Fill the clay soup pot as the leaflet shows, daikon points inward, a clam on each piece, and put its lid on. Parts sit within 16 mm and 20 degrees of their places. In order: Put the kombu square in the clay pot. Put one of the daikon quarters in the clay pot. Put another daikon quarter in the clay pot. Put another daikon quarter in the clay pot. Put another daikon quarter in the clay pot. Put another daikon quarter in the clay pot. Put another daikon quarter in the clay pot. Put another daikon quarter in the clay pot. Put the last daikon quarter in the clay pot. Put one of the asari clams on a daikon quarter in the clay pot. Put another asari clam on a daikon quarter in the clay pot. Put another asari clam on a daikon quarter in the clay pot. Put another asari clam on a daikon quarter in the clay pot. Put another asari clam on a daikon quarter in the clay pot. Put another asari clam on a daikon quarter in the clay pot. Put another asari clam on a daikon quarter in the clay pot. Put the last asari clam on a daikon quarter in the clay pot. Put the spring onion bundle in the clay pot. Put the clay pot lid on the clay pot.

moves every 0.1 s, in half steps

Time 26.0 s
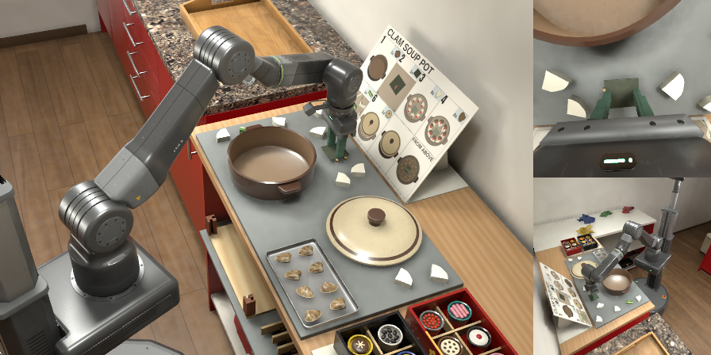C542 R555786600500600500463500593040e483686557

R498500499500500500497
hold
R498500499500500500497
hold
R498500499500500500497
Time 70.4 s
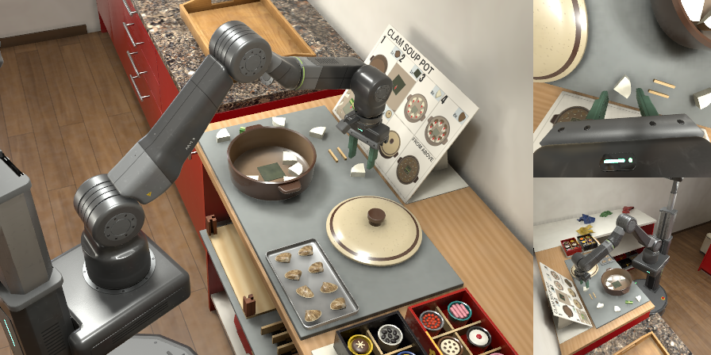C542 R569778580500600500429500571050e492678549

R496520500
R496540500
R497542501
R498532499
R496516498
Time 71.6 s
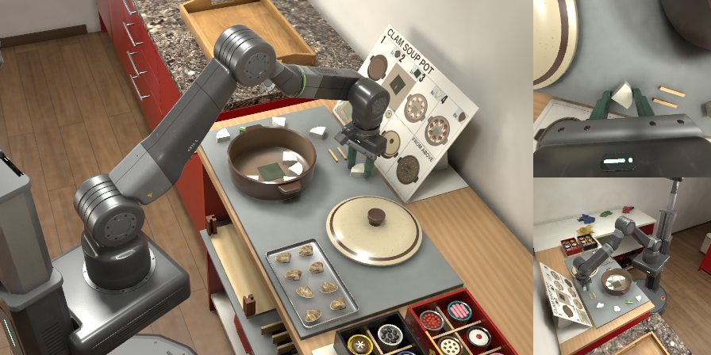C542 R569787580500600500429500571035e494681550

hold
hold
hold
R494468499500498500497
R485434499500494500508
R462412499500486500500
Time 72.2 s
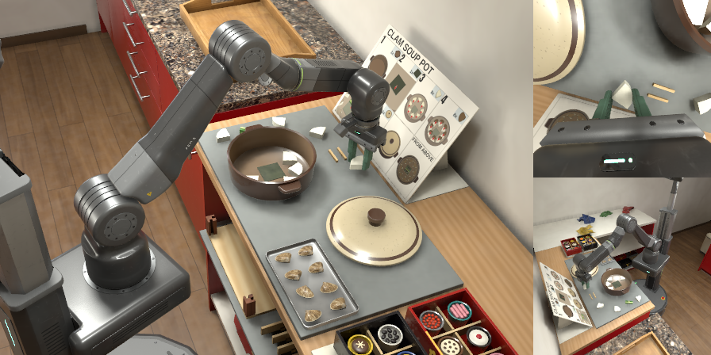C542 R567778580500600500427500568035e492678549

R438414499500478500500
R414430498500470500500
R396452498500466500500
R385476497499464502500
R384494496499462502500
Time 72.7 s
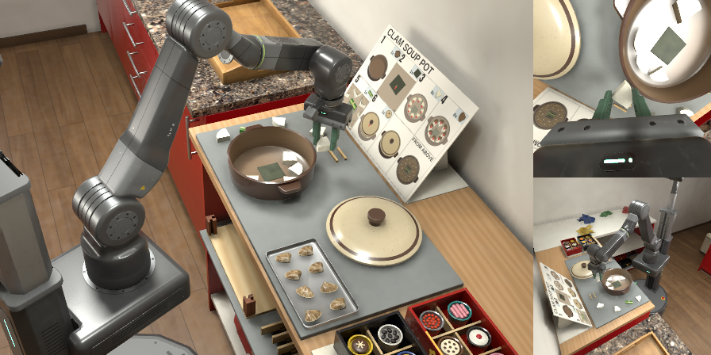C542 R542765579500600500410500544035e472660542

R384510496499460502500
R384518496500462500500
R384526496500464500500
R388532496500466500500
R394538497499470502500
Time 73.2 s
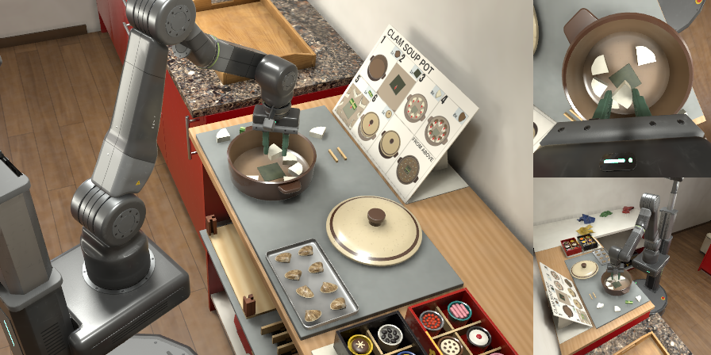C542 R511771578501600500401501511035e455651538

R403542497501476503500
R421544497502486501500
R442542496500494500500
R468538498
R487532498
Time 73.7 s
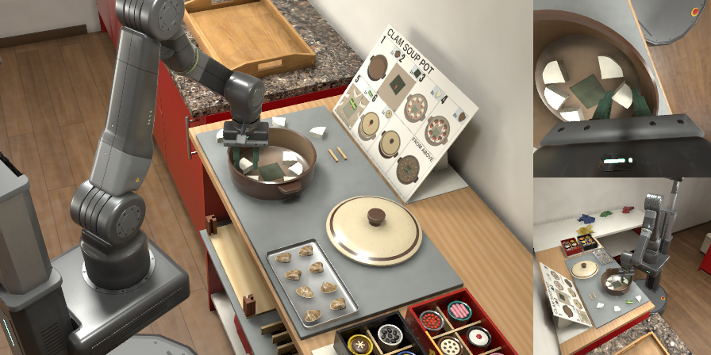C542 R495783578500600500400500501035e450651541

R498518499
hold
hold
R499500497500500500510
R499500497500500500506
hold
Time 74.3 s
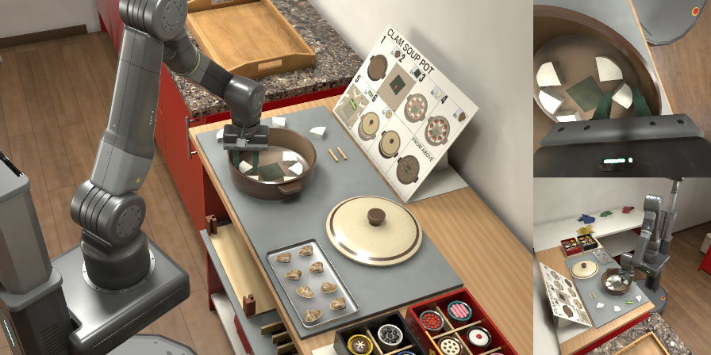C542 R495784578500600500400500501040e451652543

hold
hold
hold
R498466499
R497432501
R494408508500504500500
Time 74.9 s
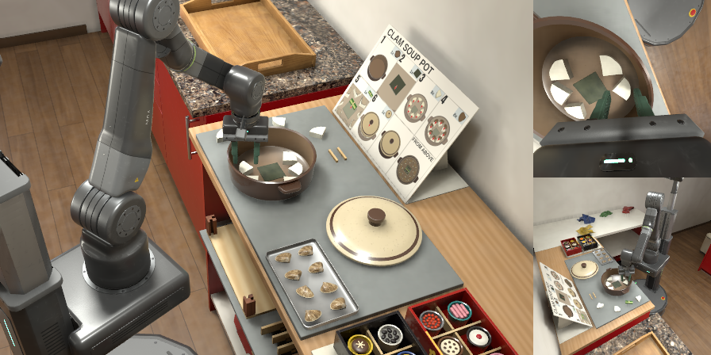C542 R495775578500600500400500502041e448649538

R489404523500510500509
R478422549500518500500
R467448575500524500500
R460484594500526500500
R456514599502528501500
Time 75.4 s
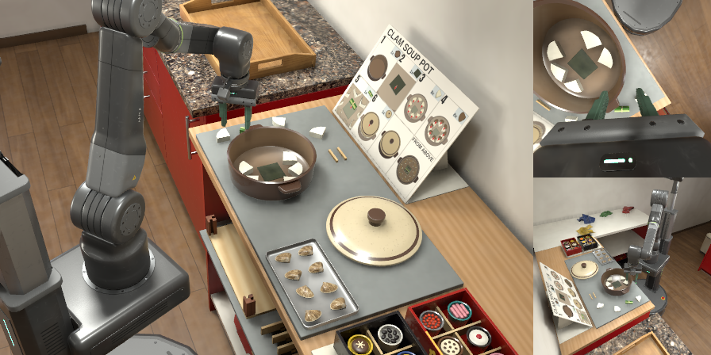C542 R487761596501600500402501521050e441647536

R458536595502528501500
R463546584500524500500
R470552566500518500500
R479552543502512501500
R490544520502506501500
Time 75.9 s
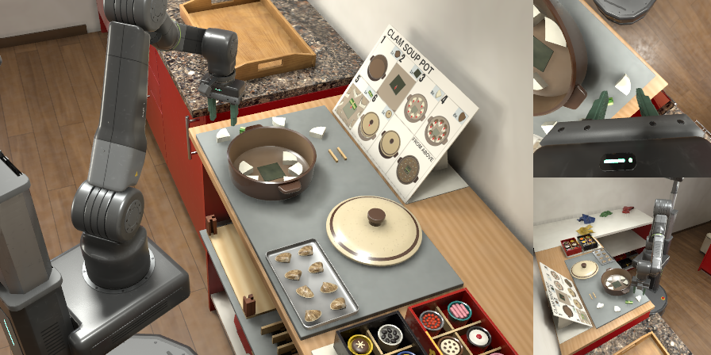C542 R479774614500600499408501538050e441655554

R498534504502502501500
R499520497
hold
hold
hold
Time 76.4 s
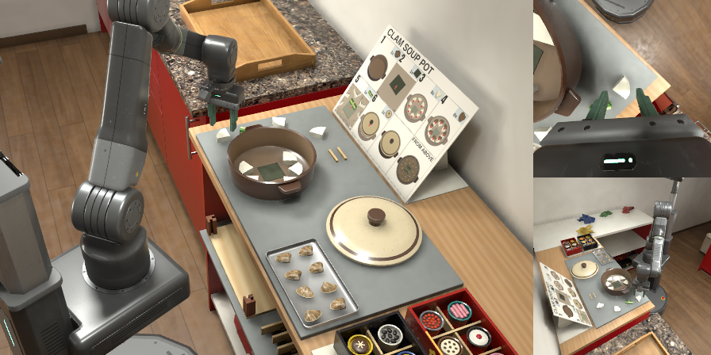C542 R479778615500600500408500538050e442657557

R501518498
R503538499
R501544498
R501532498
R499516497
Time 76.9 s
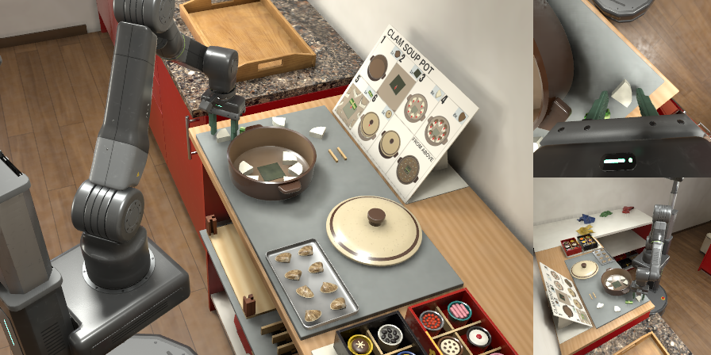C542 R479786615500600500408500538050e444660562

hold
hold
R499498497500502500484
hold
R499500497500500500500
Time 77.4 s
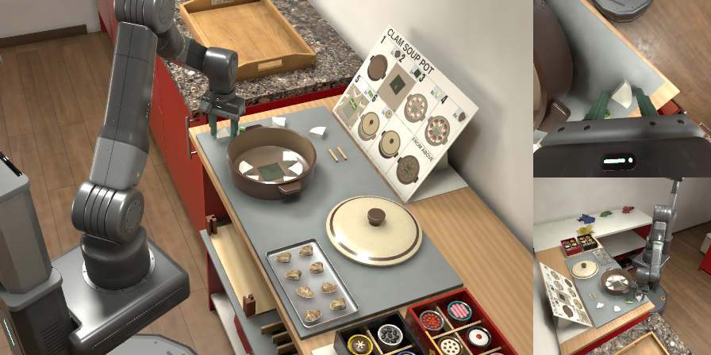C542 R479787615500600500408500539042e444660562

hold
hold
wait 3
R502466496500502500497
R504430491500504500508
R515404478500512500500
